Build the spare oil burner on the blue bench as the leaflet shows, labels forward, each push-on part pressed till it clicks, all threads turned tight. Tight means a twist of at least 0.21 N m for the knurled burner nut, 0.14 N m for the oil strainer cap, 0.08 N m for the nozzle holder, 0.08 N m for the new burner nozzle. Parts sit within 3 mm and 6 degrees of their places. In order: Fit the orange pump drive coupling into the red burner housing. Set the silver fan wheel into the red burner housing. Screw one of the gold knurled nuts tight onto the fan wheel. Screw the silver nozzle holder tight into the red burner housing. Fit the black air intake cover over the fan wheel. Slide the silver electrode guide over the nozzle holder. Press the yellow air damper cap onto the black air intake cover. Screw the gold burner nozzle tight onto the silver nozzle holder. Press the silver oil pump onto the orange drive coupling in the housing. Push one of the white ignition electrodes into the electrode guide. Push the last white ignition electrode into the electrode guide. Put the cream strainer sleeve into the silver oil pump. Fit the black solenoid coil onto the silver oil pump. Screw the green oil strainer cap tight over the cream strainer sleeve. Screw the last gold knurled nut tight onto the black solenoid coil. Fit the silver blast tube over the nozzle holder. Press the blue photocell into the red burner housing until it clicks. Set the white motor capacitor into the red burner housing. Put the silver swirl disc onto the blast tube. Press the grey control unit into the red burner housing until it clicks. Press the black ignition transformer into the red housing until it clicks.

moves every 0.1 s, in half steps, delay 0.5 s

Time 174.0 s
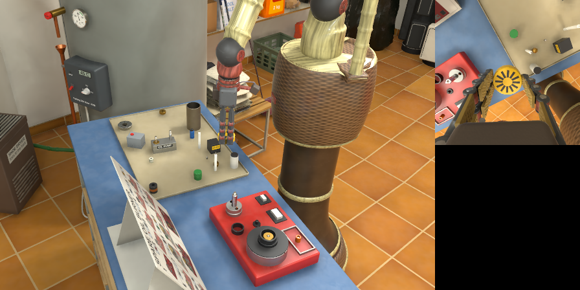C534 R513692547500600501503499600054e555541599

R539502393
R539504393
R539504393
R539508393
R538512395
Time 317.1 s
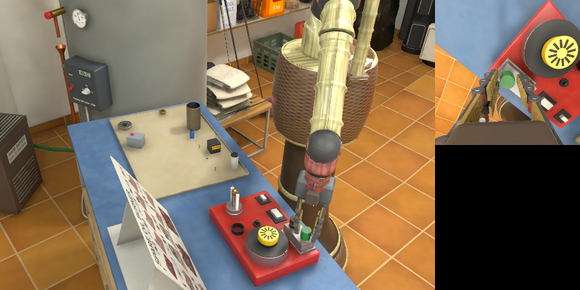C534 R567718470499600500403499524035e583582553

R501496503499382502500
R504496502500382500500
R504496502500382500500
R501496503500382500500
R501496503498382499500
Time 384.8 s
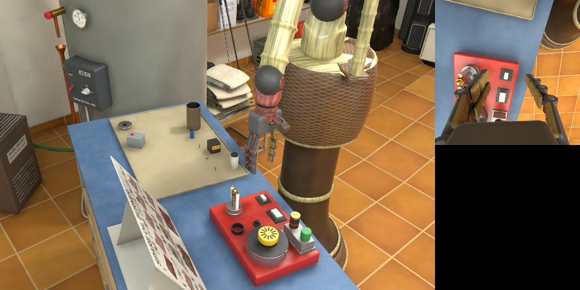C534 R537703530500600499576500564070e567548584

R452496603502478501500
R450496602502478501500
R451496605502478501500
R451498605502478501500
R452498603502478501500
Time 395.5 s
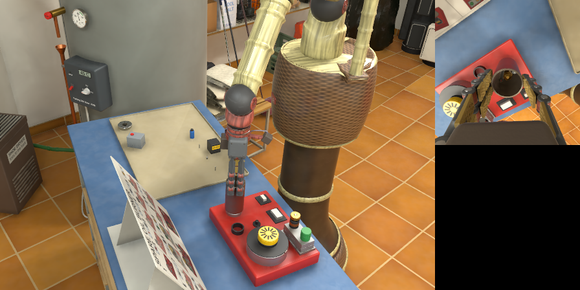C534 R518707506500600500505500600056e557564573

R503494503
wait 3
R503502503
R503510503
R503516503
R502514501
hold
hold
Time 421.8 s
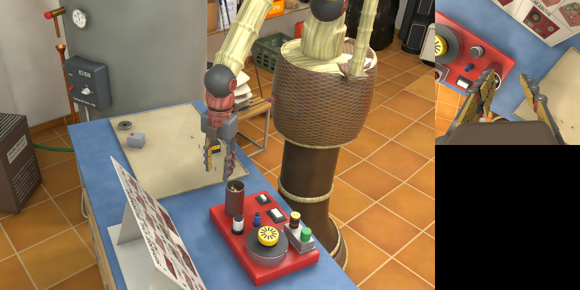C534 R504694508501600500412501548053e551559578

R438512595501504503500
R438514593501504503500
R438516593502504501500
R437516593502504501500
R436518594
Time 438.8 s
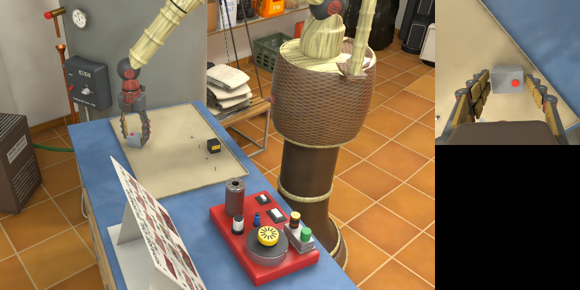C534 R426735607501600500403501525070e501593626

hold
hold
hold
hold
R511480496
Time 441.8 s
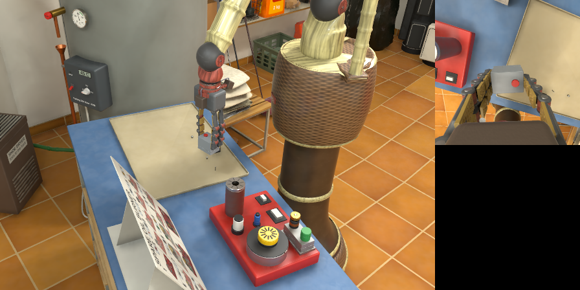C534 R500694545500600500429500570057e549546596

R587488428501518498500
R587494428498518499500
R586502430498516499500
R583514433498514499500
R573534442498512499500
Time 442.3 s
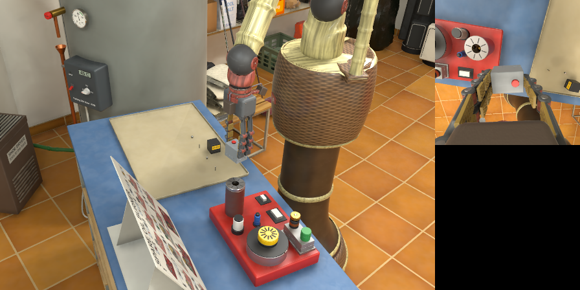C534 R521688527500600500440500580057e562543589

R558554455498510499500
R534576476
R512590492
R500594504
R498586506
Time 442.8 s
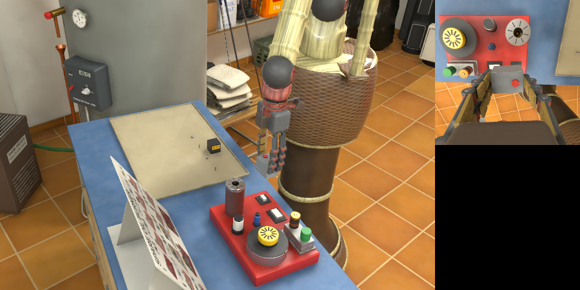C534 R543689508500600501453499588057e573547579

R499564506
R502544505
R501518503
R501504503
hold
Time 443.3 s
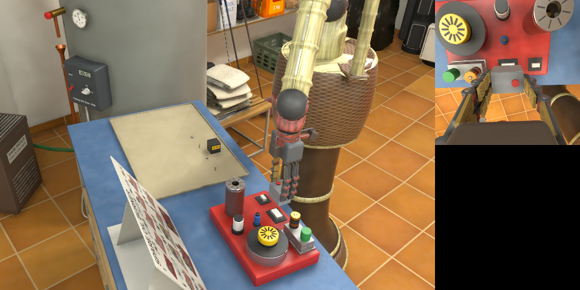C534 R551709501500600501457499590057e574561568

hold
R501504503
R501512503
R501518503
R501516503
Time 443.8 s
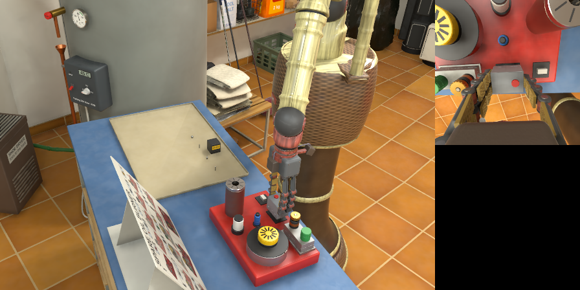C534 R551719502500600500456500590057e573568565

hold
R501500503
hold
hold
R501506503
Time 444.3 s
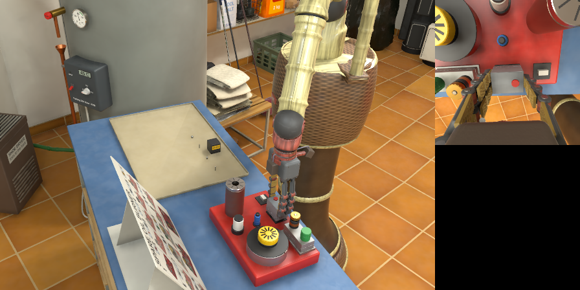C534 R551722502500600500457500590057e572570564

R501514503
R503520503
R503524503
R503526503
hold
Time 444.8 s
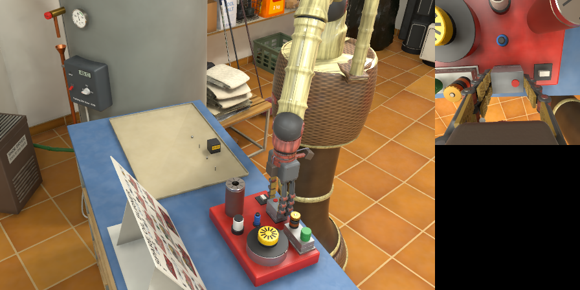C534 R551723502500600500457500590057e572571564

hold
R501514503
R501506503
R501498503
R501492503
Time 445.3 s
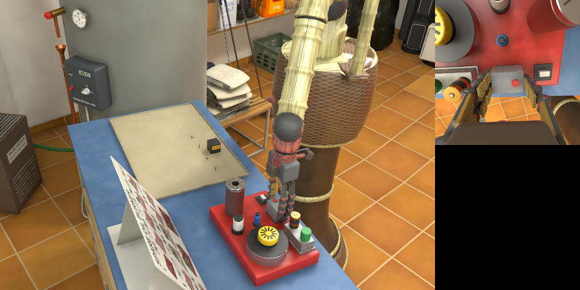C534 R551724502500600500457500590057e572572563

Re497492492
hold
hold
hold
R501492503500502500510
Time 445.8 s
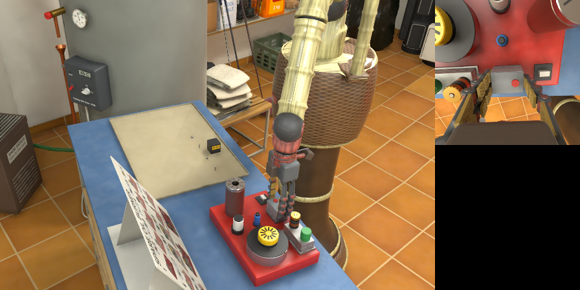C534 R551724502500600500457500590057e572572563

R501492503500502500508
hold
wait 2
R503496503500500500500
hold
hold
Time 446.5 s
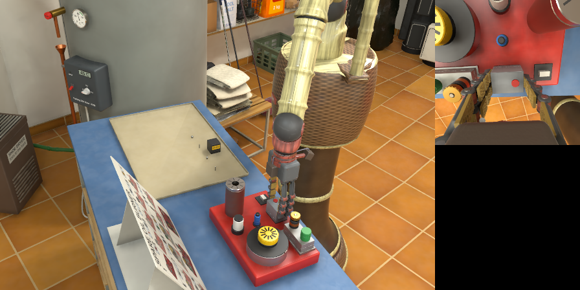C534 R551724502500600500457500590057e572570563

hold
hold
R501476503
R500458504
R499446506
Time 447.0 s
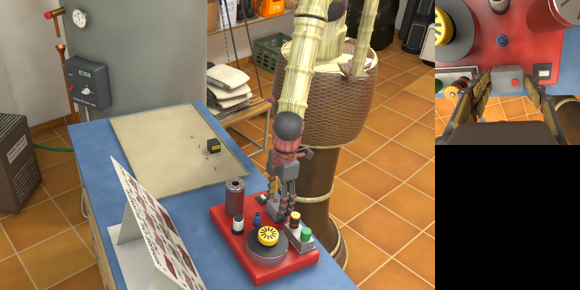C534 R551723502500600500457500590065e572570563

R496454520
R482462542
R468474569
R459484591
R453490600500502500487
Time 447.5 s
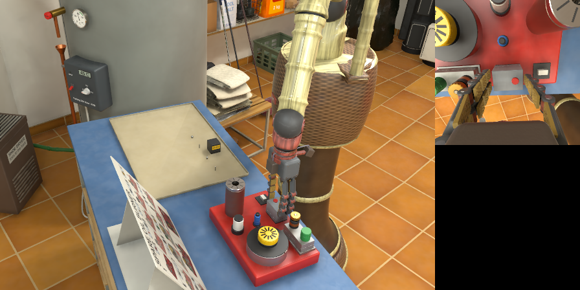C534 R551719501500600500457500590065e572567565

R453496604
R454498602
R454500602
R454502602
R454504602
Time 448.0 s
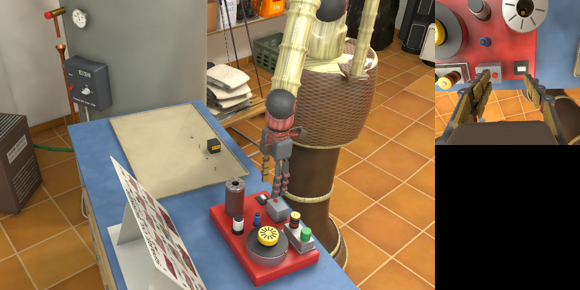C534 R545712514500600500457500590065e569558573

R452506601502502501500
R452506601
R452506601
R454508602
R454510602
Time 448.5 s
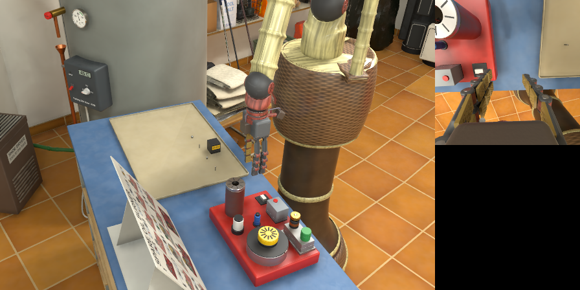C534 R532712539501600499457501591055e560551585

R452512601
R453514604502502501500
R452514601
R454516598
R460522589
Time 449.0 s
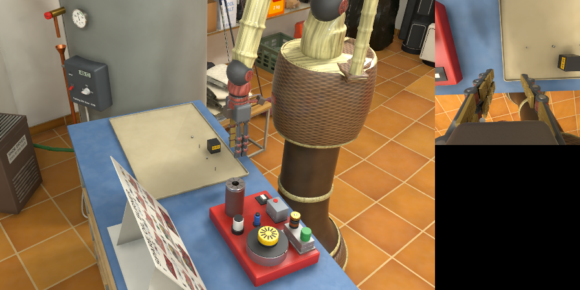C534 R520714565501600499458501591052e550550598

R465526576
R477528549
R488526523
R499518508
R501506503501500503500
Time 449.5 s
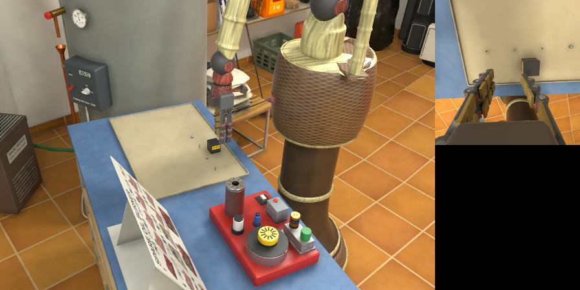C534 R507718590501600499459501591052e538551611

hold
hold
R501510503
R501526503
R502538501
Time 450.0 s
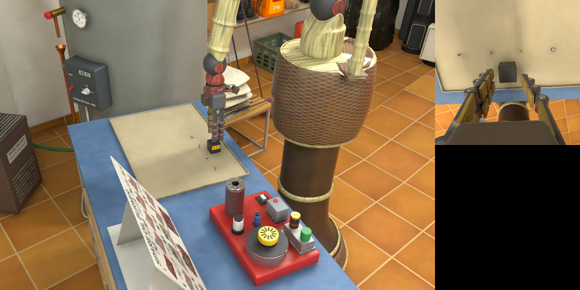C534 R502725601501600500459501591052e531557616

R502536501
R504528502
R503520503
hold
R501502503
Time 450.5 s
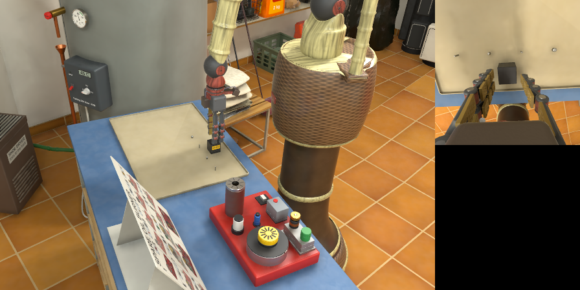C534 R502728601500600500459500591052e530559616

hold
R501496503500500500476
hold
hold
hold
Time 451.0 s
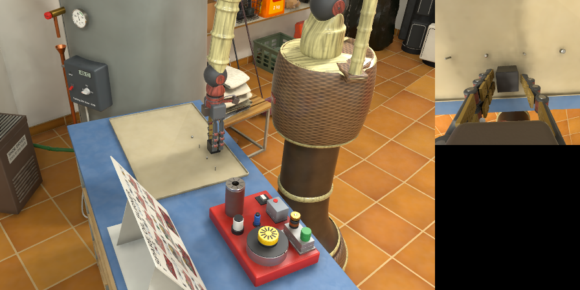C534 R502736601500600500459500591052e527565614

hold
R502498501
hold
hold
hold
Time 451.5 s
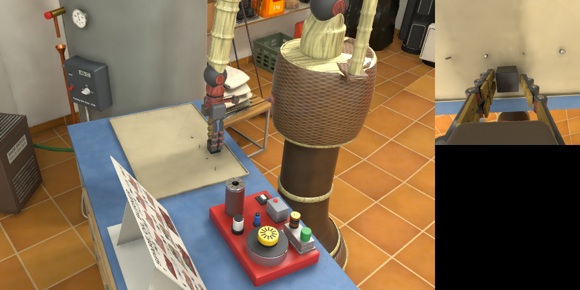C534 R502736601500600500459500591045e527565614

hold
hold
hold
R506478496500498500500
R510460487500492500500
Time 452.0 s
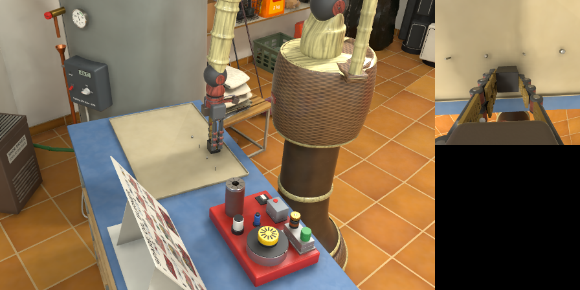C534 R502736601500600500459500591039e527565614

R516450468500482500500
R527454453500472500500
R531460442500464500500
R533466438500462500500
R533472438498460499500
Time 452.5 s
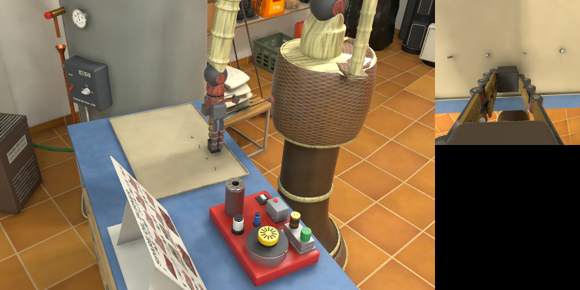C534 R502734600500600500458500591039e527564614

R531474437498460499500
R533476438498460499500
R534476436498462499500
R534478436498462499500
R535480434500462500500
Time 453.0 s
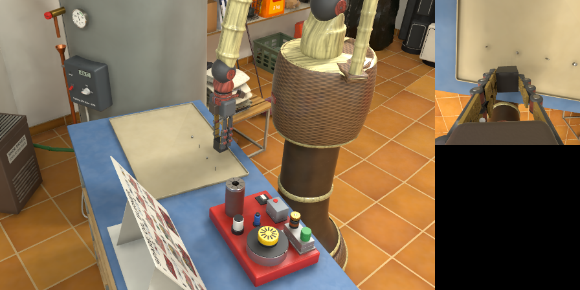C534 R509724587500600501435499576039e537556607

R534482436500460500500
R534482436498460499500
R534482436498462499500
R534484436498462499500
R535484434500460500500
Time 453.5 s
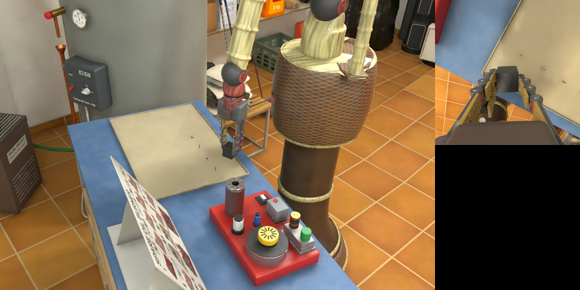C534 R517719570500600500413500549039e546553599

R535486434498460499500
R535486434498462499500
R536488437498462499500
R535490434500462500500
R535492434500460500500
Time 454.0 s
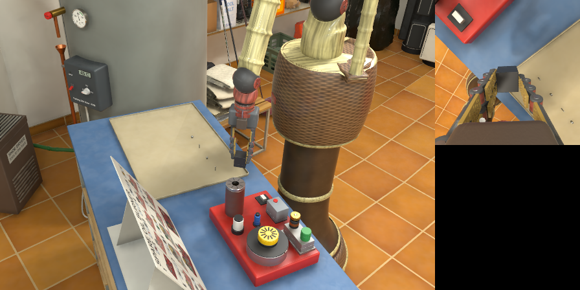C534 R526716553500600501401500517039e554552591

R535494434498462499500
R534498436498464499500
R531508442498470499500
R527516453498478499500
R516524472498488499500
